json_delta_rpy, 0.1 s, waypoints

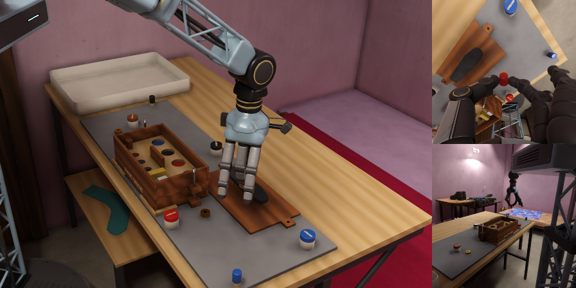R 764 10 202, -1 0 -100, -8 -100 0, 17, tips 0 -22 175, 30 97 175, 0 18 177, -30 101 174. Camera 889 -1025 891, -16 85 -51, 98 20 2

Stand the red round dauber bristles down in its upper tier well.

{"arm": {"position": {"x": -67.0, "y": 37.5, "z": 0.3}, "rotation": {"roll": 0.5, "pitch": 1.0, "yaw": 5.0}, "grip": 0.02, "thumb": {"thumb_x": 0.0, "thumb_y": 6.8, "thumb_z": -2.3}, "index": {"index_x": 0.0, "index_y": -1.6, "index_z": 0.9}, "middle": {"middle_x": 0.0, "middle_y": -11.4, "middle_z": -3.9}, "ring": {"ring_x": 0.0, "ring_y": -3.4, "ring_z": 1.5}}}
